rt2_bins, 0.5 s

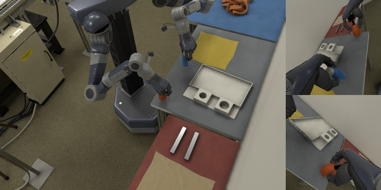R 435 -136 89, 0 0 -100, 92 39 0, 34, tips 15 21 125, 24 70 125, 7 71 125, -10 41 58, -21 41 53. L 364 116 105, 0 0 -100, -92 39 0, 30, tips 15 -24 124, 23 -69 125, 6 -69 125, -10 -41 57, -22 -41 52. Base. Camera 991 -594 1135, -48 29 -82, 66 74 -13

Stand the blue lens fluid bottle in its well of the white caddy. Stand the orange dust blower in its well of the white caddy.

0 178 163 149 128 128 128 205 128 128 128 127 127 128 128 128 128 128 129 128 128 128 127 203 95 145 128 129 101 215 128 128 128 128 128 128 128 128 128 127 127 128 128 128 128 128 128 128
